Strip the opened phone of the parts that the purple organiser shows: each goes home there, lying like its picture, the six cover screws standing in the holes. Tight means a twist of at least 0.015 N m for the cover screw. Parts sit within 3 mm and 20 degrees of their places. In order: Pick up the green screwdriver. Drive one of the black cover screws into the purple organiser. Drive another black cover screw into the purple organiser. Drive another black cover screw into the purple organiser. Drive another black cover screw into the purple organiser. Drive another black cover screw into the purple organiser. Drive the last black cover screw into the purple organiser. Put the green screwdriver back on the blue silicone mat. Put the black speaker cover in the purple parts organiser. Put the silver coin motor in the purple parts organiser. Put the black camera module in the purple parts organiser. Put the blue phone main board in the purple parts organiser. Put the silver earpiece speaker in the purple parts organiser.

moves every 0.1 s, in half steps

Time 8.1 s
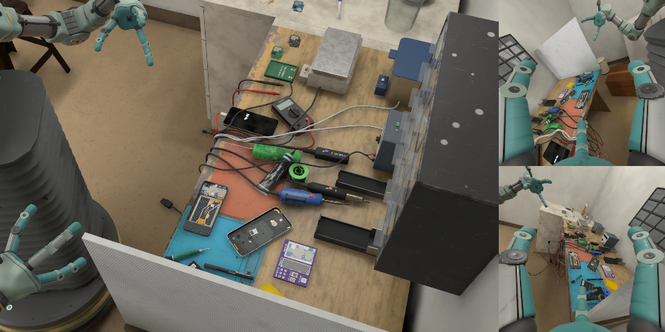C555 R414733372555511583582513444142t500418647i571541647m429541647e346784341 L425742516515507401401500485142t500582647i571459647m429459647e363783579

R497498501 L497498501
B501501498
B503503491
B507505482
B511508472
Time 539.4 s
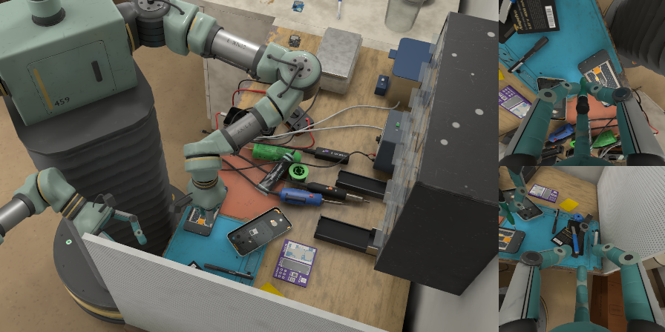C555 R438782389578550463450515415036t500474646i523513647m478512646e354729357 L479794421501600500406501533006t500514646i510495647m492497646e530715464

L496496499500594500500
L493496500502634501500
L493496500500644500500t500470480i475520478m523520479e499520502
L493498503500646500500t500468477i472522474m526521475
L493498503500646500500t500466476i469523470m529523471
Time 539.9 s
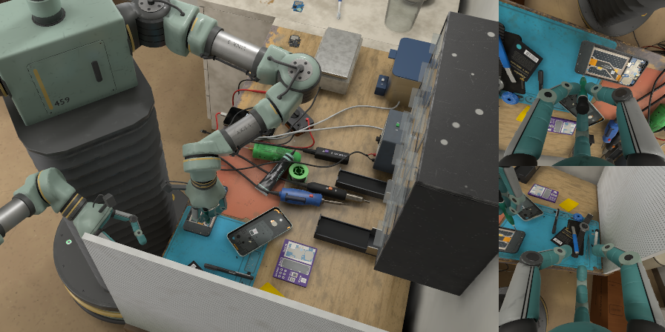C555 R438782389578550463450515415036t500474646i523513647m478512646e354729357 L478793420500600500462500592006t500514646i510495647m492497646e530717465

L495498504500646500500t500467476
L495498504500646500500e496524502
L496498507500646500500
L496498507500646500500
L497496508501646498500
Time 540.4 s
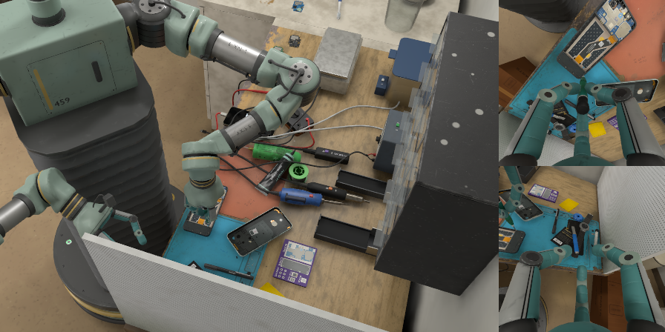C555 R438782389578550463450515415036t500474646i523513647m478512646e354729357 L477793421500600500563500578006t500514646i509495646m492497646e530721466

L498496506500646500500
L498498506500646500500e499524509
L501498506500646500500
L501498506500646500500
L501496506500646500500
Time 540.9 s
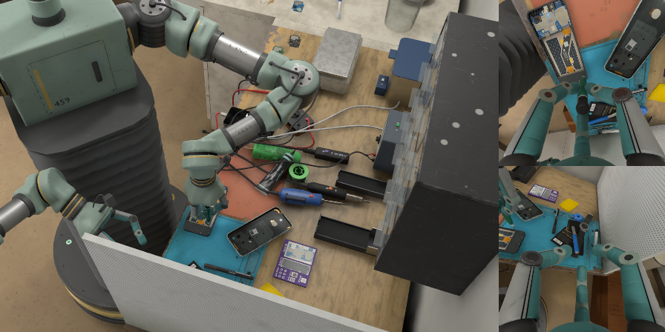C555 R438782389578550463450515415036t500474646i523513647m478512646e354729357 L477793422500600500600500493006t500514646i509495646m492497646e530725468

L502498504500646500500
L502498504500646500500
L503498502500646500500e496526509
L503498502500646500500
L504496501500646500500
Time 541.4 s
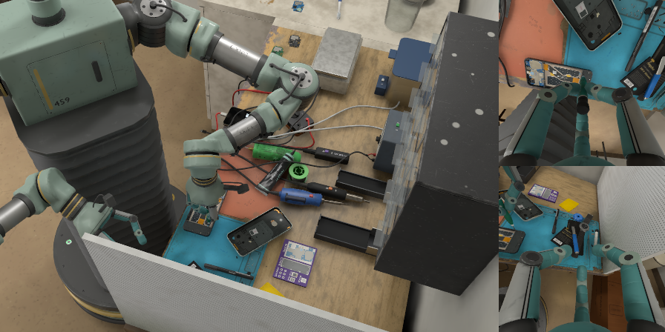C555 R438782389578550463450515415036t500474646i523513647m478512646e354729357 L478793422500600501532501405006t500514646i509495646m492497646e529730470

L504498498500646500500
L502498497500646500500
L502498497500646500500
L499496497500646500500e492528502
L499498497500638500500
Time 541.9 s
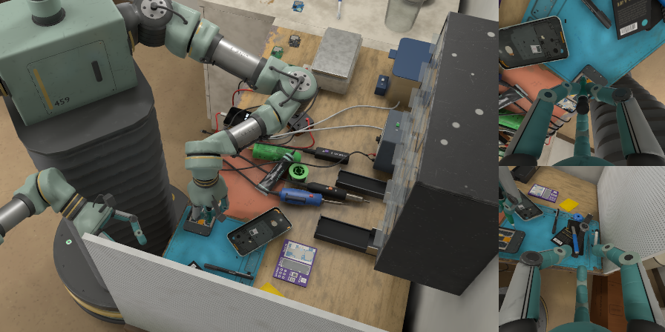C555 R438782389578550463450515415036t500474646i523513647m478512646e354729357 L479793422500600501433501426006t500514646i509495646m492497646e528734471

L498500499499598502500
L500502500500552500500
hold
Lt500471481i475521478m523520479
Lt500474484i479519483m519518483
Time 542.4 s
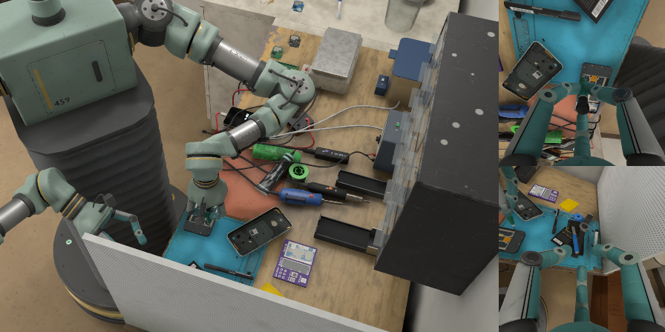C555 R438782389578550463450515415036t500474646i523513647m478512646e354729357 L479794421500600501408501461006t500514646i509495646m492497646e528737472

hold
hold
Lt500472482
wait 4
L497500501
hold
L497504501
